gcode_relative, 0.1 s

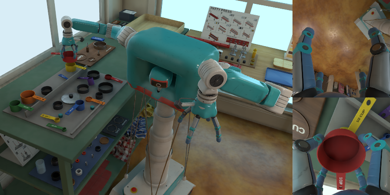R 59 -727 116, 1 0 -100, 100 -7 1, 89, tips 0 -52 123, 51 0 123, 0 51 123, -51 0 123. L 421 370 366, 1 0 -100, 1 -100 0, 126, tips 0 73 123, 73 0 123, 0 -73 123, -73 0 123. Base. Camera 1117 613 987, -68 -45 -58, -60 80 7

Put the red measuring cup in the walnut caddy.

T1 G91 G1 X-8.0 Y-3.6 Z0.0 A0.0 B0.0 C-6.7 S74.7
